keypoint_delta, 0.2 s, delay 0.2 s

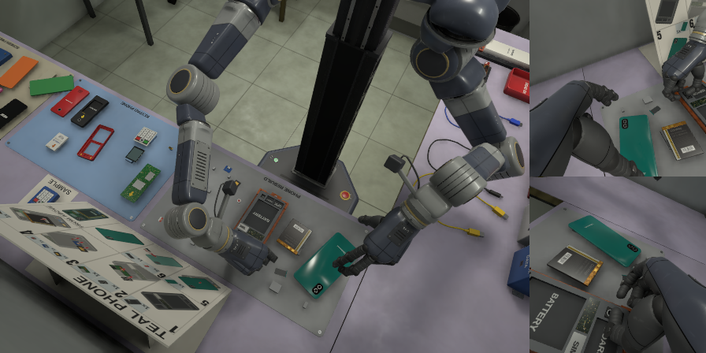R 25 849 267, 20 95 24, 85 -5 -52, 6, tips 18 32 105, 18 62 108, 7 43 74, -10 41 66, -22 39 59. L 216 715 245, -35 91 20, 51 0 86, 96, tips 15 12 123, 23 -106 124, 6 -106 125, -10 -40 66, -22 -39 60. Base. Camera 880, 4 87 49, 100 -5 0

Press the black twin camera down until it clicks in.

R500513501496500502504499497t500499501i500499500m500500500r500500500l500500500 L499500500501500501501500501t500500500i499500500m500500500r500500500l500500500 B500500500
